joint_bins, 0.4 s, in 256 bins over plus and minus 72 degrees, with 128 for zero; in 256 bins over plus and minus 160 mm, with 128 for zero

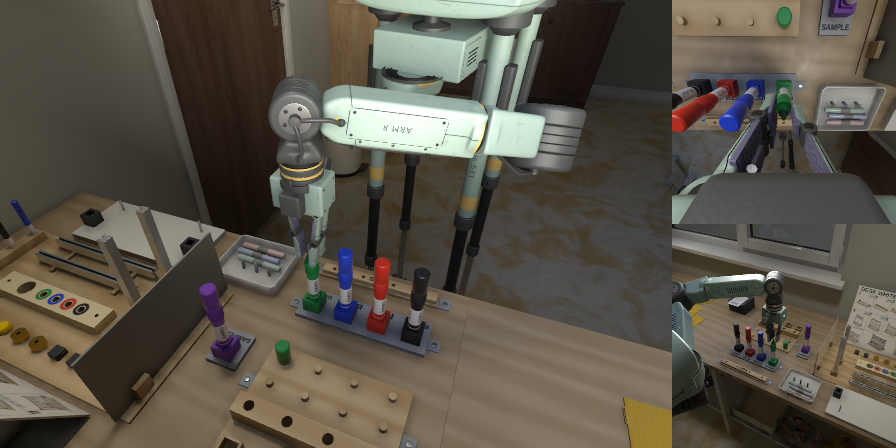R joints -64 105 73 115 69 98 113, 637 25 905, 0 0 -100, 21 -98 0, 18. Torso joints 561. Base. Camera 1020 357 1355, -64 -46 -62, -57 82 -2

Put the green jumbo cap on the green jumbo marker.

130 130 126 121 127 131 131 38 128 128 128 128
